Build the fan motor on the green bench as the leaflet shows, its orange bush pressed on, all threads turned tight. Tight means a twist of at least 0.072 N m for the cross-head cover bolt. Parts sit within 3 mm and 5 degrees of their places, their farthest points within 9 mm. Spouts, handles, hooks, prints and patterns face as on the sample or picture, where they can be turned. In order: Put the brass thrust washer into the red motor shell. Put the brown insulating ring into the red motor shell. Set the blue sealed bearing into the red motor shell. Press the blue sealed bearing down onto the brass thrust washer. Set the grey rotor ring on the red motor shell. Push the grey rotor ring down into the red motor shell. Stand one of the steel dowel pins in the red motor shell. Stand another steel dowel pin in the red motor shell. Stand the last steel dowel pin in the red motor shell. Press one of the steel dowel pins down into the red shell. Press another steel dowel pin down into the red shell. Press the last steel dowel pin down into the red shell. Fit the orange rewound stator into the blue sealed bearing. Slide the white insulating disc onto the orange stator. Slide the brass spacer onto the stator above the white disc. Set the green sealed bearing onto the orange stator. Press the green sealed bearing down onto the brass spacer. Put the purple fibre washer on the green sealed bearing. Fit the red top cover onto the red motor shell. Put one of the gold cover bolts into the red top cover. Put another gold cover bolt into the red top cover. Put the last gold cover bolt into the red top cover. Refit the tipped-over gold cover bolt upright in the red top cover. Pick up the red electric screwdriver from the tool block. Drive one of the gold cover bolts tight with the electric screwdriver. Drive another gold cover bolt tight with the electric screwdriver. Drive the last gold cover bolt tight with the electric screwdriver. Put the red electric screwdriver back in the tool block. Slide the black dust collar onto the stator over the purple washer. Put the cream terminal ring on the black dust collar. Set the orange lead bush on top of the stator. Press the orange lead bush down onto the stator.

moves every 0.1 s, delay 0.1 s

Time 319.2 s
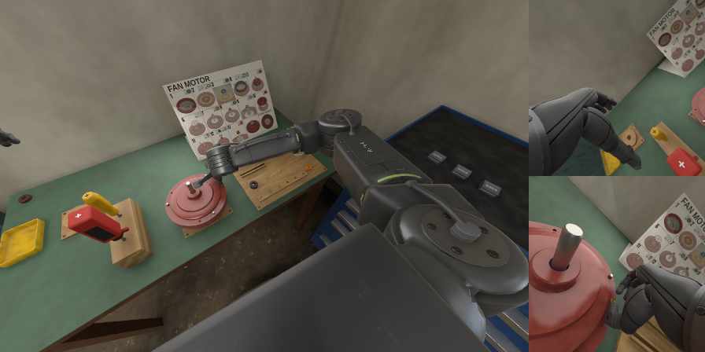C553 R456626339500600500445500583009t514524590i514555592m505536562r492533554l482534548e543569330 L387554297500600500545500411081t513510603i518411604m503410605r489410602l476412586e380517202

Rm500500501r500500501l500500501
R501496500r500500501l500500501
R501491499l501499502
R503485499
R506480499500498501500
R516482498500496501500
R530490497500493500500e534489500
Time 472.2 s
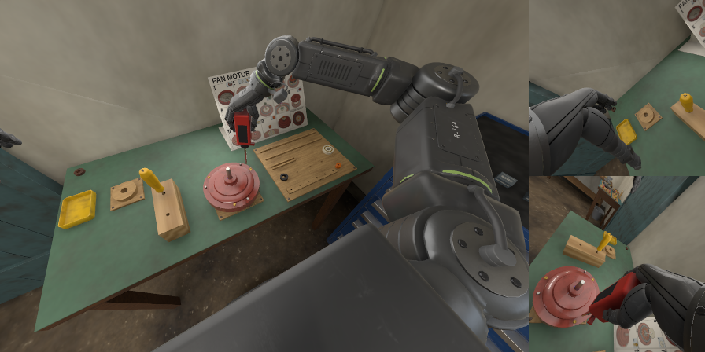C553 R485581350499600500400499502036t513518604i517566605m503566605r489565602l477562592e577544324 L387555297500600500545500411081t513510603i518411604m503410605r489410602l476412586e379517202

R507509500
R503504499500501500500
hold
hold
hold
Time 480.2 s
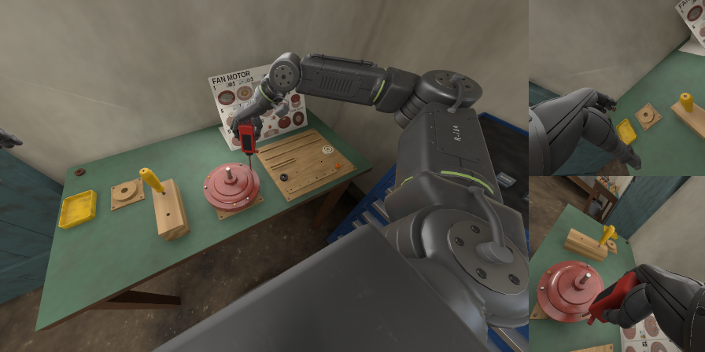C553 R486587349500600500400500504036t513517604i517566605m503565605r489565602l477562592e578546324 L387555297500600500545500411081t513510603i518411604m503410605r489410602l476412586e379517203

hold
hold
hold
hold
hold
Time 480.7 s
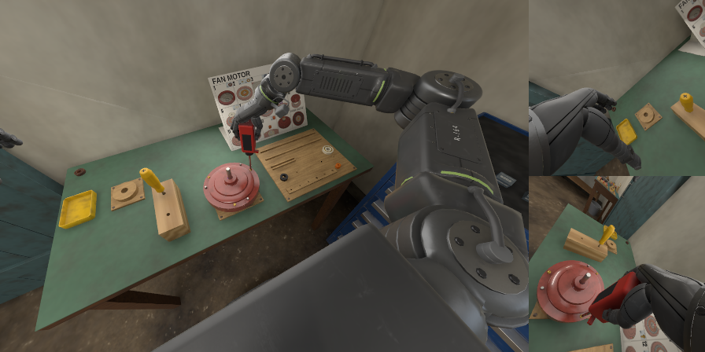C553 R486587349500600500400500504036t513517604i517566605m503565605r489565602l477562592e578546324 L387555297500600500545500411081t513510603i518411604m503410605r489410602l476412586e379517203

hold
hold
hold
hold
R501504499
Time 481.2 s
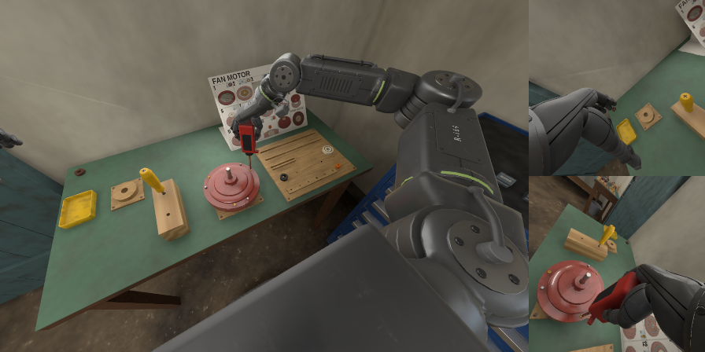C553 R486587349500600500400500504036t513517604i517566605m503565605r489565602l477562592e578546324 L387555297500600500545500411081t513510603i518411604m503410605r489410602l476412586e379517203

hold
hold
hold
hold
hold
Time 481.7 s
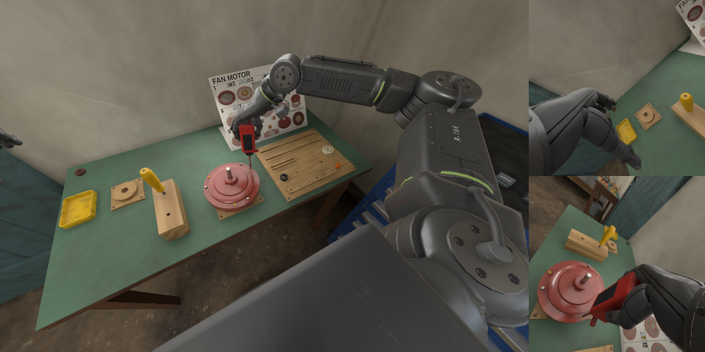C553 R486587349500600500400500503036t506518603i517565605m504567605r489568602l477562592e579546324 L387555297500600500545500411081t513510603i518411604m503410605r489410602l476412586e380517203

hold
hold
hold
R502504501t512535486
hold
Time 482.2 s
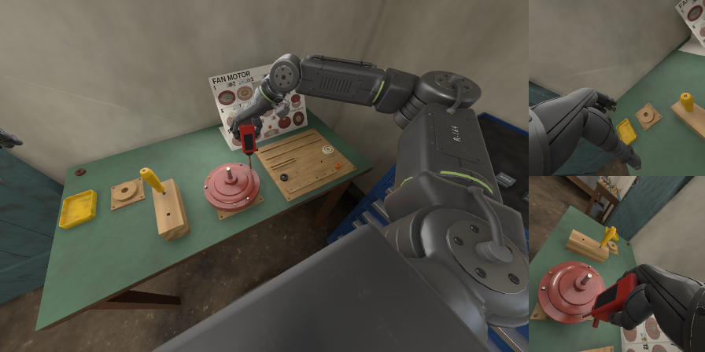C553 R486587349499600500400499503036t504518603i518565605m505568605r490569602l477562592e578546324 L387555297500600500545500411081t513510603i518411604m503410605r489410602l476412586e380517203

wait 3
R502502501500498500500
R501501501500493500500
R501500501500489499500
R501500500500488499500
R501500499500487500500
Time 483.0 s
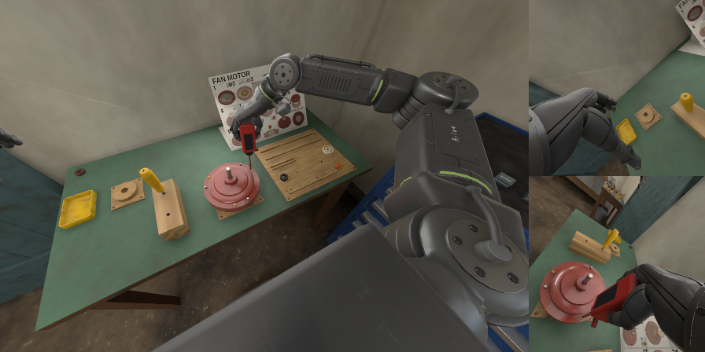C553 R486587349500600500400500494036t507518604i517565605m504567605r489568602l477562592e577547325 L387555297500600500545500411081t513510603i518411604m503410605r489410602l476412586e380517203

R501500499500488500500
R501499499500490500500
R501499499500493500500
hold
hold
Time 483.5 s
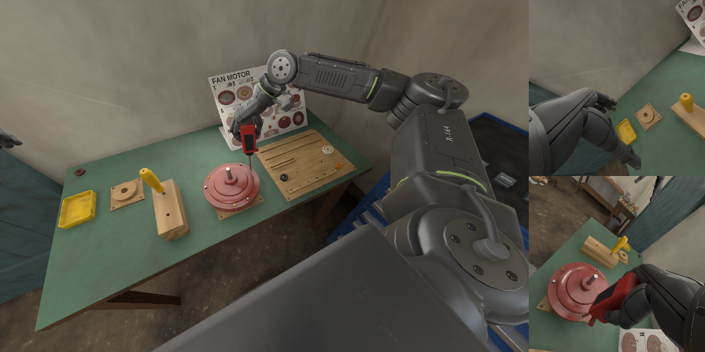C553 R486587349500600500402500479036t511517604i517565605m503565605r489565602l477562592e575548325 L387555297500600500545500411081t513510603i518411604m503410605r489410602l476412586e380517202

hold
hold
R500491499
R500483497500499500500
R497474490
R494471479501498500500e498487500
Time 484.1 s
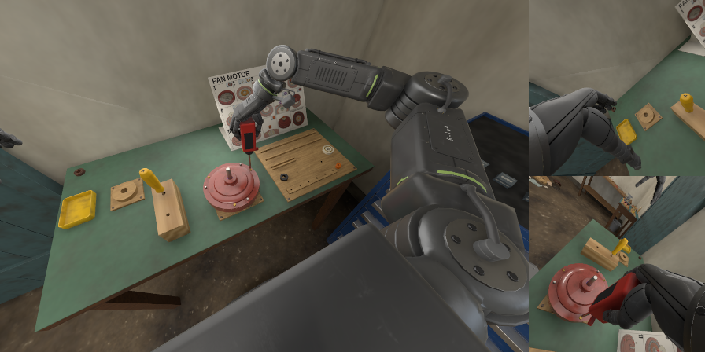C553 R486582347500600500403500478036t512517604i517565605m503565605r489565602l477562592e575546325 L387555297500600500545500411081t513510603i518411604m503410605r489410602l476412586e380517202

R490477464501497500500e498488500
R486485451500497500500e498489500
R484492444500496501500e496493501
R484497443e493494502
R485501448500497501500e491496503
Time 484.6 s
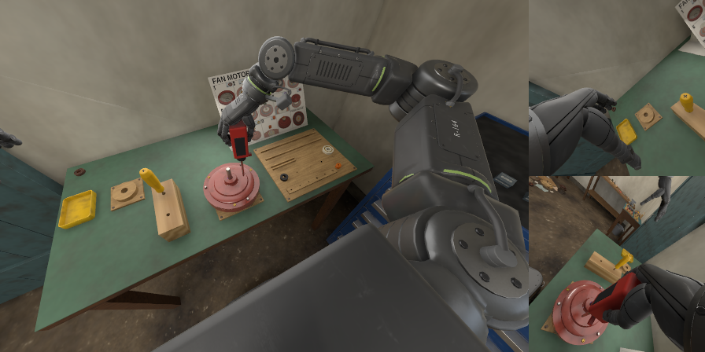C553 R480577328500600501404500473036t513517604i517565605m503565605r489564602l477562592e574542325 L387555297500600500545500411081t513510603i518411604m503410605r489410602l476412586e380517202

R487504453499497500500e490497504
R490508461499497500500e490499504
R492511469e490502504
R495512479e493504503
R497512486e496503502
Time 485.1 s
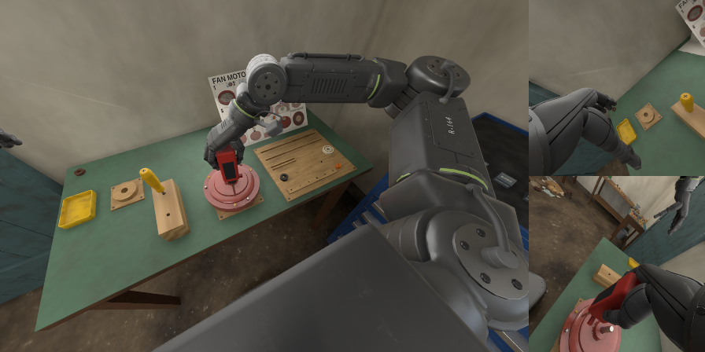C553 R476581315500600500404500471036t513517604i517565605m503565605r489564602l477562592e571542327 L387555297500600500545500411081t513510603i518411604m503410605r489410602l476412586e380517202

R499508493
hold
hold
R501499499
hold
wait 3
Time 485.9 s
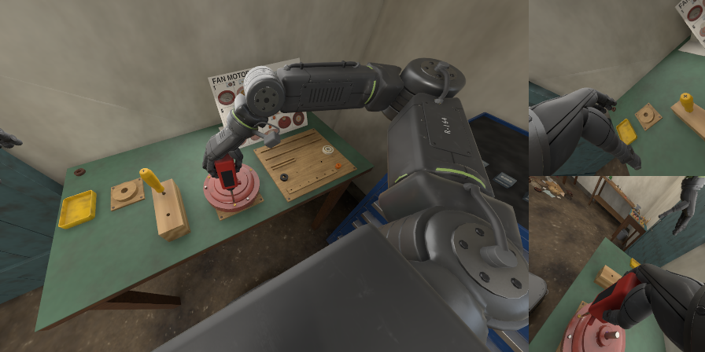C553 R475583314500600500404500470036t513517604i517565605m503565605r489564602l477562592e571542327 L387555297500600500545500411081t513510603i518411604m503410605r489410602l476412586e380517202

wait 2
R501500497
R501502495
R501502495
R501502496
R501501498
R501501499
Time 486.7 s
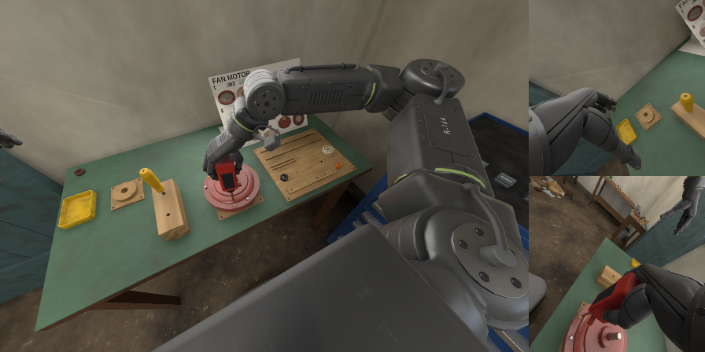C553 R475585312500600500404500470036t513517604i517565605m503565605r489564602l477562592e571543327 L387555297500600500545500411081t513510603i518411604m503410605r489410602l476412586e380517202

R501502499
R500502499
R500503499
R501504499
R501503499
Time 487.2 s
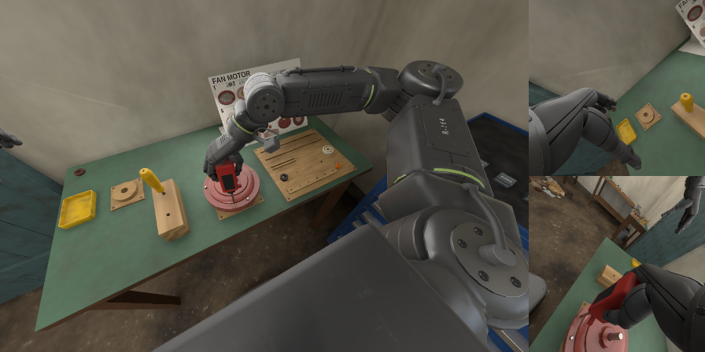C553 R475586313500600500404500470036t513517604i517565605m503565605r489564602l477562592e571543327 L387555297500600500545500411081t513510603i518411604m503410605r489410602l476412586e380517202

hold
hold
hold
R501503499
R501504499
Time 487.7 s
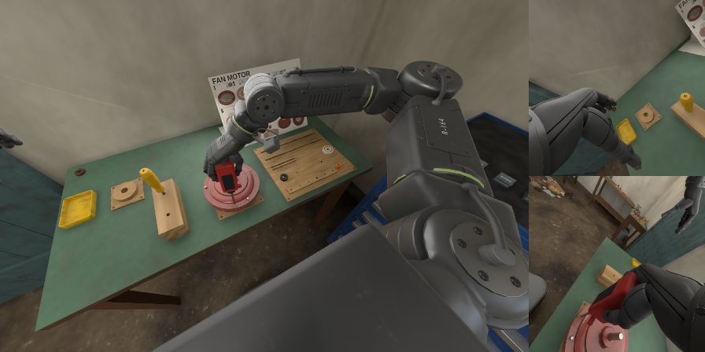C553 R475586313500600500404500470036t513517604i517565605m503565605r489564602l477562592e571544327 L387555297500600500545500411081t513510603i518411604m503410605r489410602l476412586e380517203

hold
hold
hold
hold
hold
